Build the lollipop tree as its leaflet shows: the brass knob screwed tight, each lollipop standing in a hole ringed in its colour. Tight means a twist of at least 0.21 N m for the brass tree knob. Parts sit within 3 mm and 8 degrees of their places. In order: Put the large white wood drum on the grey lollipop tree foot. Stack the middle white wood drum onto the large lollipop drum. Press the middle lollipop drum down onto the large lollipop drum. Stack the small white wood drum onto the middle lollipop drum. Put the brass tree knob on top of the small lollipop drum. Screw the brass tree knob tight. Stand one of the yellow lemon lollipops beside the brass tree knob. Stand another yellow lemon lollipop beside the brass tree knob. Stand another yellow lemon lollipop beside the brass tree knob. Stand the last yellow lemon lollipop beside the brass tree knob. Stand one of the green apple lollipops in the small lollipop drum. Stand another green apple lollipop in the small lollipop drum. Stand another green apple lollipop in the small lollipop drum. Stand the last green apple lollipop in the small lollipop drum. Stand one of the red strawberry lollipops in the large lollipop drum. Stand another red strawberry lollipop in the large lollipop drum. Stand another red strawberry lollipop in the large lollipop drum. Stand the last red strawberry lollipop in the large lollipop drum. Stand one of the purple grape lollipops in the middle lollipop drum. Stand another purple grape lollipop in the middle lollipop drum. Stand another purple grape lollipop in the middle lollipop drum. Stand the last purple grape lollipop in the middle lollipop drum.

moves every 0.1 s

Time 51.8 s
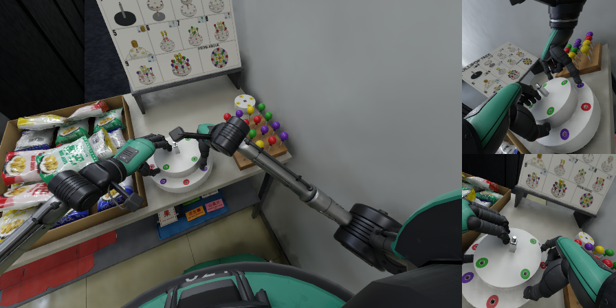C555 R480618335471596496482499598056t515496624i518591626m506544575r490540566l478539560e568598270 L452617324517591538463541417053t518481624i521414625m504414625r488413621l473411609e392582213

R506499502i503490501 L495499489t505493500
R504500501i502494501 Lt502499500
Ri501499500 L499500497t497510501
R500500500i500502500 Lt495514501
Ri499504500 Lt495513501
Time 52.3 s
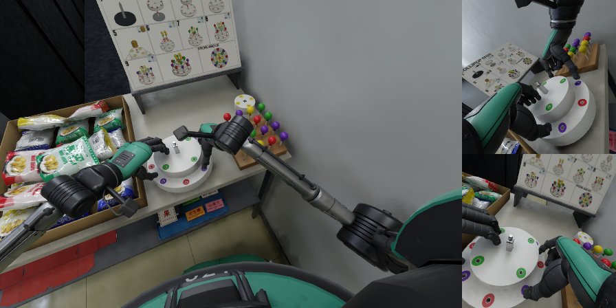C555 R481618336471595495482499598054t515496624i520587627m506544575r490540566l478539560e570598271 L451617322517591537463541417059t518487625i521414625m504414625r488413621l473411609e390580211

Ri498505500
R500499501i496506499 L500499501
R498500506500498500500i496506498 L501499505503500498500
R497500509500496500500i497505499 L502500509505500497500
R496500506500496500500 L503500509504500498500
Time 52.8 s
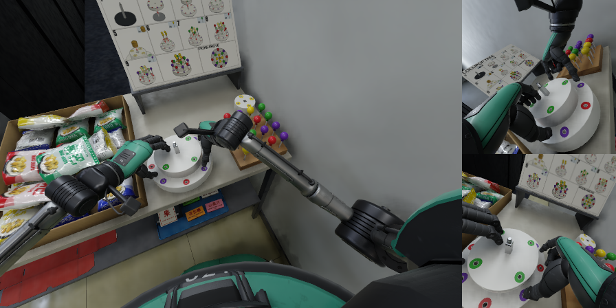C555 R480618338471595494478499598058t515496624i515596626m506544575r490540566l478539560e569597272 L452617324519589541464545419064t516492625i521414625m504414625r488413621l473411609e391581212

R495499500 L503499507502500499500
R495499496500499501500 L504499504
R496499496 L503499502
hold
Lt499500499
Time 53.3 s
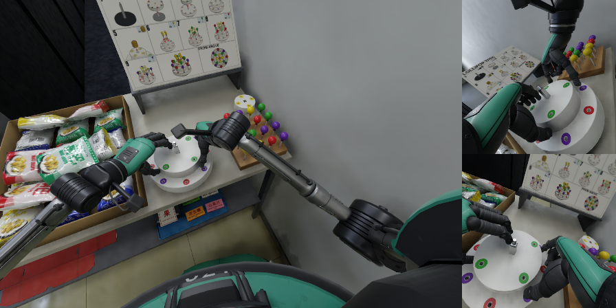C555 R478618337470595494477499597059t515496624i515597626m506544575r490540566l478539560e568597273 L453616326520589542464546419064t515493624i521414625m504414625r488413621l473411609e393582213

hold
hold
R501500501500499500500 L500500499500499500500
R502500503500498500500 L499500498500497500500
R502499504500497500500 L499500497500497500500
R502499503500497500500 L500500497500497500500
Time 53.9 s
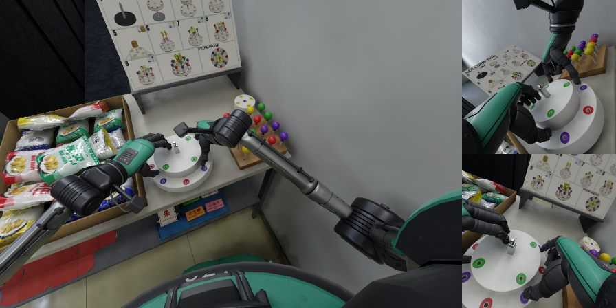C555 R479618338470595493474499596059t515496624i515597626m506544575r490540566l478539560e569597273 L453616325518589543467546418064t515493624i521414625m504414625r488413621l473411609e394584211

R504500504 L498500494
R507500506 L495500490
R508499506 L494500489
R506499505500501500500 L496500490
R504500503
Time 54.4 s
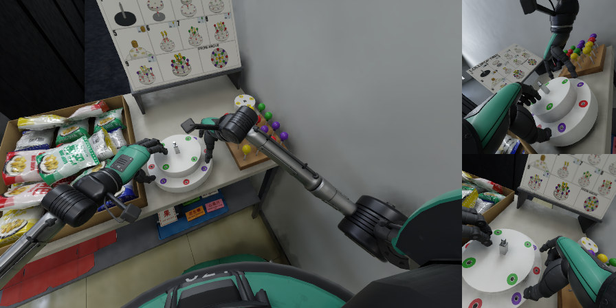C555 R482618341470595493473499596059t515496624i515597626m506544575r490540566l478539560e571596274 L451616321518589543468547417064t515493624i521414625m504414625r488413621l473411609e393582206

hold
L500500500
hold
R499500498 L501500501
R494500491500502499500e497501499 L506499510497500501500
R489500483500505500500e493504496 L511498519495500502500
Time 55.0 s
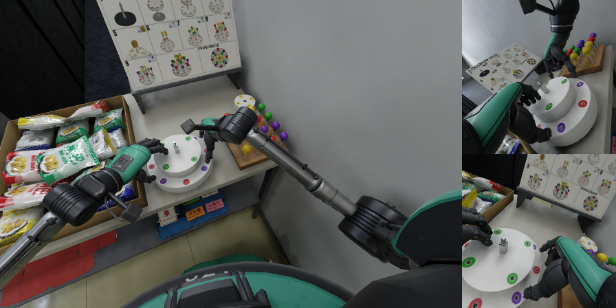C555 R481619340471595493474499597059t515496624i515597626m506544575r490540566l478539560e571596274 L452617322517589541468545417064t515493624i521414625m504414625r488413621l473411609e394583208

R489499486e493504495 L510497518496500502500
R493500492 L506498510
R496499496500499500500 L503498503
R497500496 L502499502t501497501
Ri501499500 L502499501501500499500t502495501
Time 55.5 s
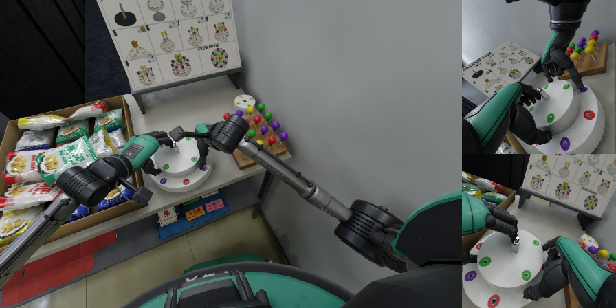C555 R478618335470595494478499597060t515496624i514599625m506544575r490540566l478539560e569597272 L455616327516591538467541415069t514497624i521414625m504414625r488413621l473411609e396586215

L501500501t502494501
Ri502497500 Lt503492501
Lt503491501
Ri503496501 Lt503490501
R498499499e490507490
Ri503495502e480513478 Lt503489500
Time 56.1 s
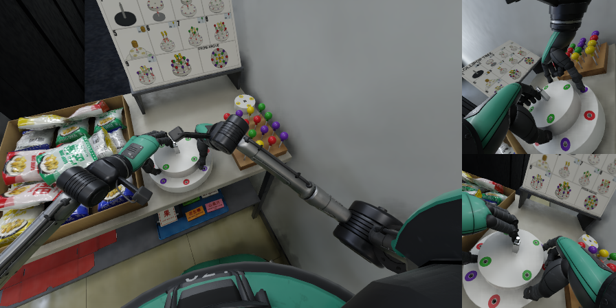C555 R478618335471595494478499597060t515496624i514599624m506544575r490540566l478539560e567598271 L454616327516591538467541415068t514497624i521414625m504414625r488413621l473411609e396586215

Ri503495502e474514472 Lt504488500
R498499499e471512472
R498499499i504494502e470509472 Lt504487500
Re476506479
Ri504493501 Lt504486500
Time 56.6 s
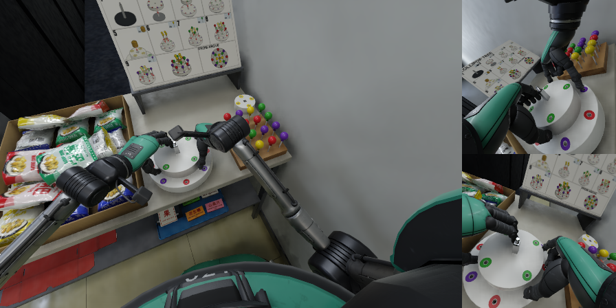C555 R478618335470595494478499598060t515496624i514599625m506544575r490540566l478539560e554604258 L454616327516591538467541415067t514496624i521414625m504414625r488413621l473411609e396586215

Lt504486500
Lt504486500
Ri504493502 Lt504485500
hold
R499499499500497501500 L502499501501499499500t505484500
R499500501500496501500i504492502e507498507 L501499500501498499500
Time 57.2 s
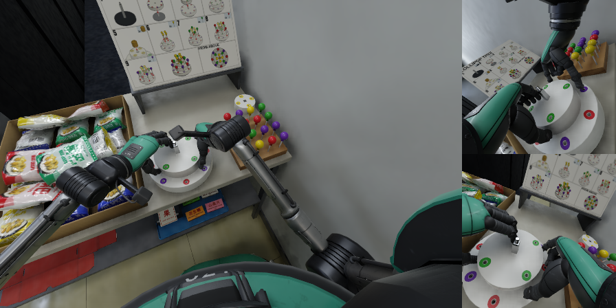C555 R478618336470595494477499597059t515496624i515598625m506544575r490540566l478539560e553604257 L454616327516591538467541415066t514495624i521414625m504414625r488413621l473411609e396586215

R499500502500496500500e510497511 L502499499501497500500t505483500
R499500501500496500500e510497511 L502499500501496500500
R502500502e511497510 L500499497
R505500504e512497510 L498499492
R507499505e512496509 L497499490
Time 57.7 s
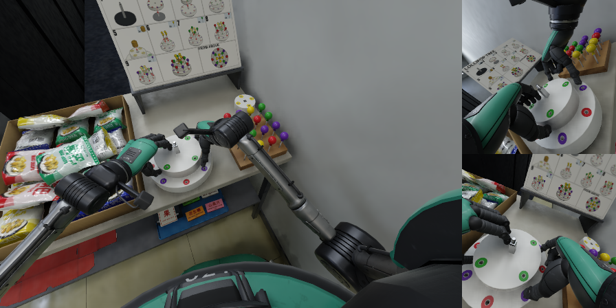C555 R479618337471595493474499596057t515496624i518593627m506544575r490540566l478539560e558603262 L454616324514591539470541414057t517485625i521414625m504414625r488413621l473411609e398587212

R507500505e511496509 L497499490t503491499
R505500504i499502499e508497506 L498499493500500500500t501496499
Ri497505498 Lt499504500
Ri497506498 Lt497511501
Ri498504499 Lt497512501
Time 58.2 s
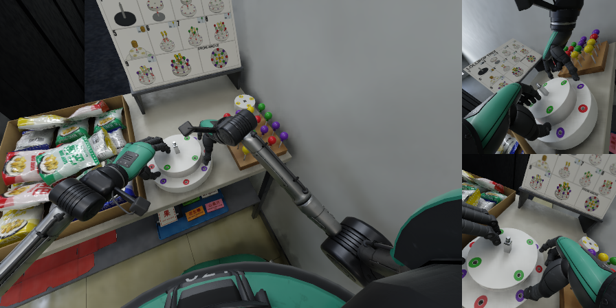C555 R481618339471595493473499596058t515496624i516596625m506544575r490540566l478539560e562602265 L453616322514591539470541414058t517486625i521414625m504414625r488413621l473411609e397585209

R500499500i499502500
hold
R510501503500498500500 L500500501
R523504508500495500500 L500500504500501500500
R523509508500495500500 L501500505
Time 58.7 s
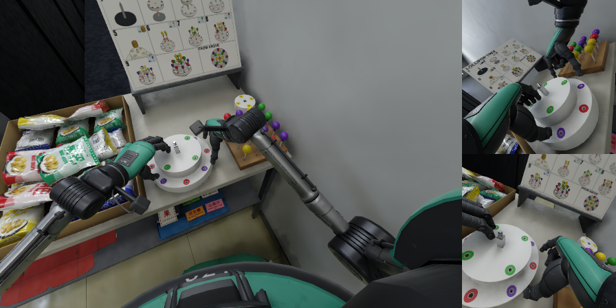C555 R487619341471595492469499595059t515496624i515597625m506544575r490540566l478539560e565601265 L453616323514591539470541414063t516492625i521414625m504414625r488413621l473411609e396585210

R512513504500497500500 L502499505500502500500
R503515500 L501499505
R500515499 L500500505500502500500
R498512498 L501500505
R496507497 L501500505500501500500
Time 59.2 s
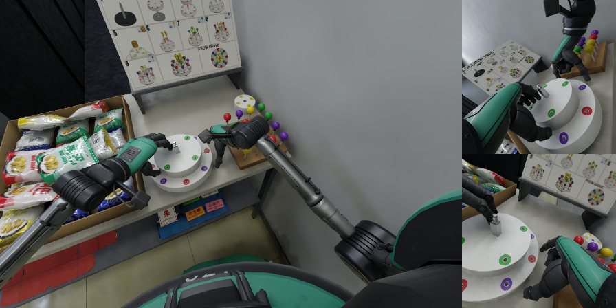C555 R488627341472595491467499595059t515496624i515597625m506544575r490540566l478539560e568601263 L454616325515591538467541415063t516492625i521414625m504414625r488413621l473411609e396585213

R494502496 L502499505500501500500
R494500496500499500500 L503499505
R495500496 L503499504t499500499
R496500497 L502499503501500499500
R496500497499499501500 Lt500496500
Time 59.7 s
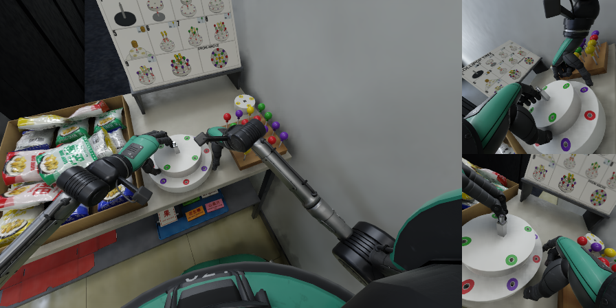C555 R486627339472595491467499594060t515496624i513598625m506544575r490540566l478539560e567601262 L454616327516591538467542415069t514497624i521414625m504414625r488413621l473411609e396586215

R497500498i503498501 L501500501t501494500
R497500499500497500500
R497500500500496500500i504497501 Lt502492501
R497500501i505497501 Lt502491501
R496500501500496501500i505497501
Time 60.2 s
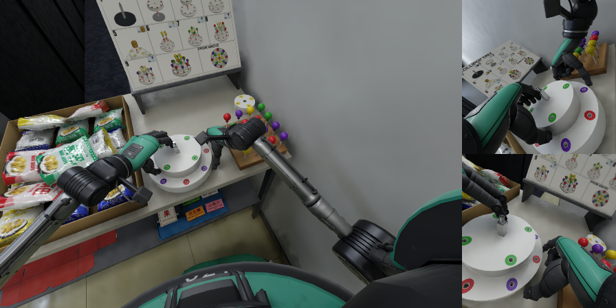C555 R486627340472595490465499594059t515496624i513597625m506544575r490540566l478539560e567601263 L454616327516591538467542415068t514497624i521414625m504414625r488413621l473411609e396586215

R496500501500496500500i506497501 Lt502490500
R496500500499496500500 Lt502489500
Lt503489500
R497500499500497501500i505496502 Lt503488500
hold
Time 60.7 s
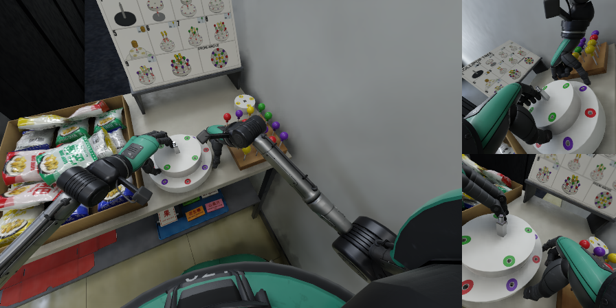C555 R486627341472595489462499592059t515496624i514598625m506544575r490540566l478539560e567601265 L454616327516591538467541415067t514496624i521414625m504414625r488413621l473411609e396586215

Ri506495502 Lt503487501
hold
R497500498499499500500 L500499501t503486501
R498500499 Lt504486500
R500500500500499500500 L499500500500500500500t504486500
R501500501500500500500 L499500498t503486500
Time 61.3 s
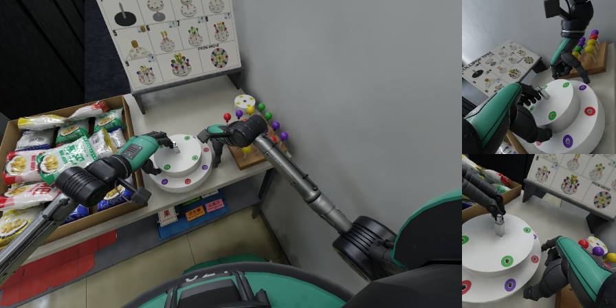C555 R486627341472596490463499593059t515496624i517596626m506544575r490540566l478539560e567601265 L454616327516591538466541415064t516493625i521414625m504414625r488413621l473411609e395585215

R503499502 L497499494
R505498504 L495497489t502488499
R506491504 L496496489t502492499
R505483503i499500500 L497497493t500499499
R502478502i496503499 L499498497t498509500
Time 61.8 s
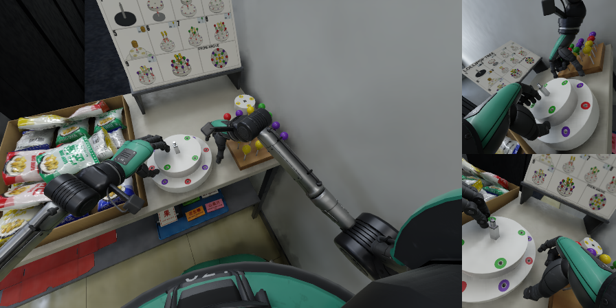C555 R488622343472595490462499593057t515496624i519594627m506544575r490540566l478539560e568600266 L452615323516591538466541415053t517482624i521414625m504414625r488413621l473411609e393583211

R501478501i496503499 L499498499t498511500
R500484500
hold
Lt499502500
L500499500
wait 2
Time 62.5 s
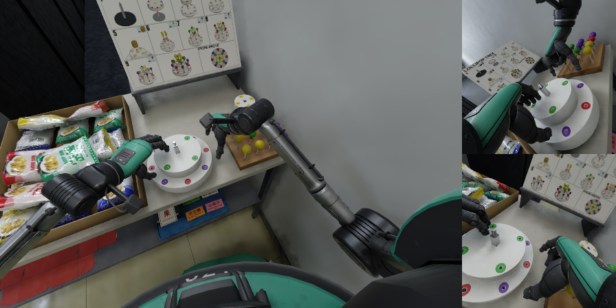C555 R488617343472595489462499593059t515496624i516596626m506544575r490540566l478539560e568599268 L452615322516591538467541415064t515492624i521414625m504414625r488413621l473411609e393582211

R501488500t499497500i499504499 L500493500
R501478502t500492499i500509498 L500487499
R504476510501500498500t500492499i500509498 L497483499
R507481519502501496500 L493484498
R513489531502502494500 L486484497
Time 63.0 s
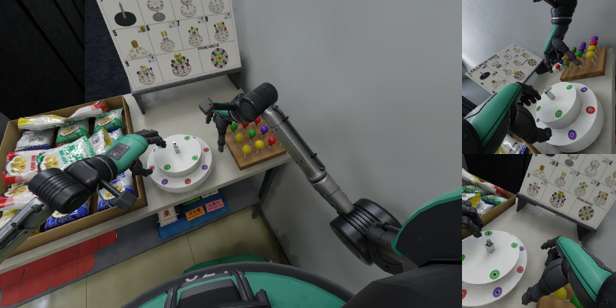C555 R490608347475596491463499593072t515488623i515606624m506544575r490540566l478539560e567597274 L450609322516591538466541415064t515493624i521414625m504414625r488413621l473411609e390579211

R517496541502502492500 L479485496
R519499547503502491500 L475486495
R520499549504503491500 L473487495499501500500
R521499550504503491500 L471487494
R521499550504503491500 L470487494
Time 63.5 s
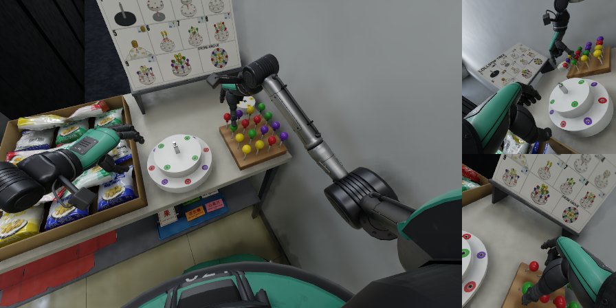C555 R501607371489599496467500594072t515488623i515606624m506544575r490540566l478539560e564589288 L437601319516591537466541415064t515493624i521414625m504414625r488413621l473411609e380561207

R521500550504502490500 L471488494e485453492
R520500549504502490500 L472488494e493466490
R520500547504503491500 L472488494e499481485
R518499544505503491500 L471487493499501501500e503493481
R516504538505502491500 L470488493
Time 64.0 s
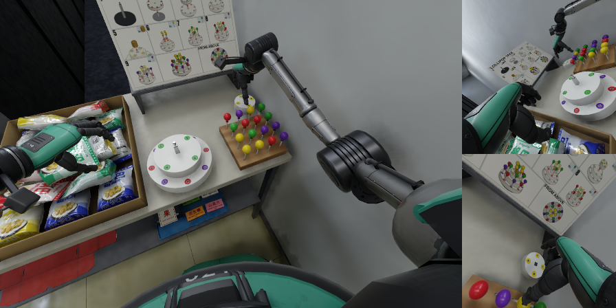C555 R512607396506600501471501596072t515488623i515606624m506544575r490540566l478539560e558576301 L422595316516592537465540415064t515493624i521414625m504414625r488413621l473411609e376546200

R513509532504502492500 L470487494
R510523525503502495500 L471488494
R507534518 L472489494
R504534509 L473489494
R502525503 L474489495
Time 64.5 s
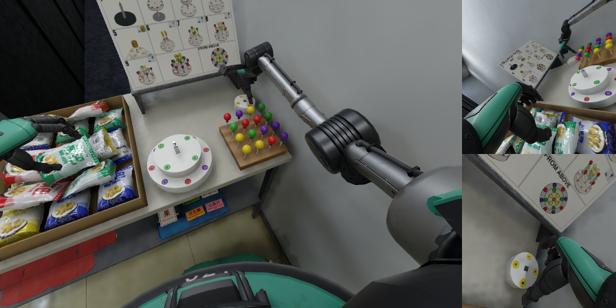C555 R517619408514599504473500596072t515488623i515606624m506544575r490540566l478539560e551569305 L406589313515592536465540415064t515493624i521414625m504414625r488413621l473411609e381552192

R500514500 L477490495
R500506499 L480491495e502501497
L488495497e500498500
R500500500 Le500500500
hold
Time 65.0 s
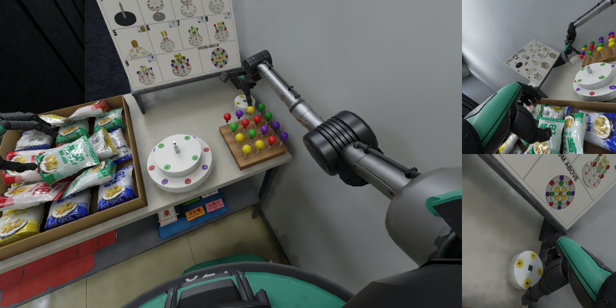C555 R517623408514599505473499596072t515488623i515606624m506544575r490540566l478539560e551570305 L398586311515592536465539415064t515493624i521414625m504414625r488413621l473411609e382554191

hold
hold
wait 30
R500506499t500502501i500498501
R499512499i500496502
R499515499i500493502m500500499
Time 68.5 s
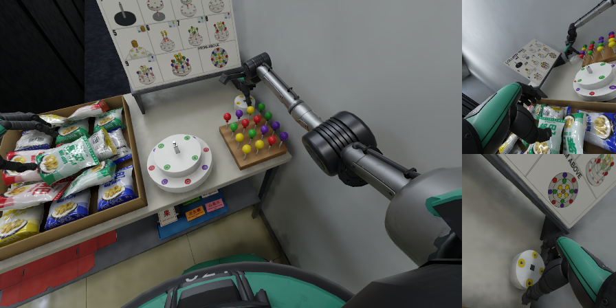C555 R517625408514599505473499596070t515489623i515604624m506544575r490540566l478539560e550570305 L398586311515592536465539415064t515493624i521414625m504414625r488413621l473411609e382554191

R500513500t500508502i500487503m500500498r500500499l501501498
R501509500t500506501i500494501m500500499r500500501l501500500
R500504500t500510500i500496499m500500501r500500501
Rt500506501i500498500m500500501
Rt500516504i500485502m500500498r500501498l500500498
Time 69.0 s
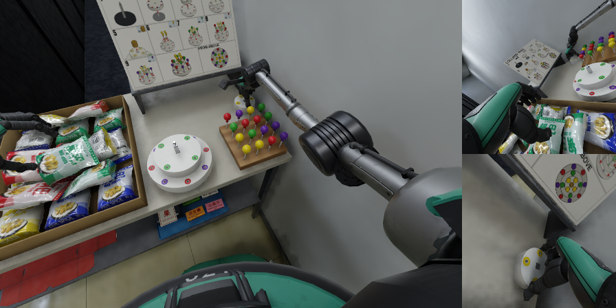C555 R517629408514599505473499596060t515495623i516596625m506544574r490540566l479539560e549570305 L398586311515592536465539415064t515493624i521414625m504414625r488413621l473411609e382554191

Rt501527504i501471502m500500497r500500497
Rt501530503i501467500m500500497r500500497l501500497
R500499500m500500497r500500497l501500497
R500490499t502529501i502468499m500500497r500500497
R498478499m500500497r500500497l500500497
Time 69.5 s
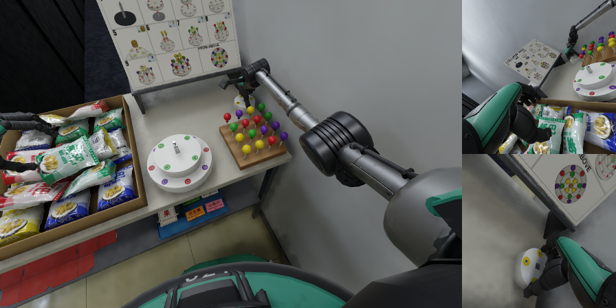C555 R517628408514599505473499596056t515498626i515593627m506544570r490540562l479539556e549571305 L398586311515592536465539415064t515493624i521414625m504414625r488413621l473411609e382554191

R490466495m500500497r500500497
R481461489 L500499499
R469467482m500500497r500501497l500501498
R460476476500501500500
R455482471t500529501m500500497e488505495
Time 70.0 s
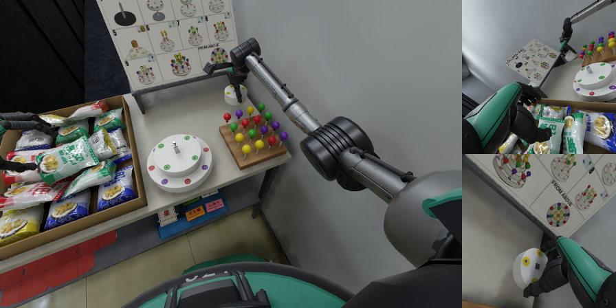C555 R505612401513599505474498597055t515498626i516593627m506544565r491541558l479540552e549573303 L398586311515592536465539415064t515493624i521414625m504414625r488413621l473411609e382554191

R457484468499501500500m500501498r499501499l500501499e488505495
R461484464499501500500
R466485460499501500500
R471484456500501500500r500501499l500501499e500507495
R475484454500502500500e503506496
